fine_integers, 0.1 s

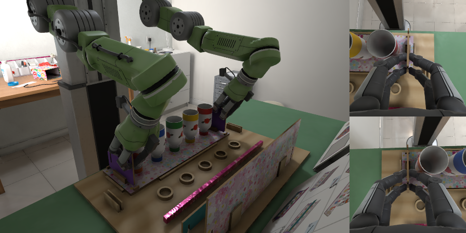R 423 -214 937, -50 0 -87, 1 100 0, 0, tips 19 -6 147, 18 8 147, -18 7 146, -18 -7 146. L 426 186 936, -50 0 -87, 1 100 0, 0, tips 18 7 146, 18 -7 146, -18 -7 146, -18 7 146. Base. Camera 841 -478 1257, -64 66 -40, 72 70 -1
42349,-21427,93696,-103,-26192,-32,0,1852,-645,14664,1842,796,14675,-1842,722,14639,-1842,-727,14611,42618,18574,93635,-68,-26173,-36,0,1842,717,14633,1842,-731,14634,-1842,-736,14646,-1842,718,14646,0,0,0

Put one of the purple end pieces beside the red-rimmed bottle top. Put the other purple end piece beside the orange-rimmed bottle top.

42359,-21433,93128,-108,-26213,-23,0,1851,719,13990,1842,-1246,13615,-1842,-1178,13692,-1842,1066,13675,42628,18668,93069,-72,-26178,-34,0,1842,-559,14000,1842,1243,13612,-1842,1174,13672,-1842,-1192,13671,-5,9,-2
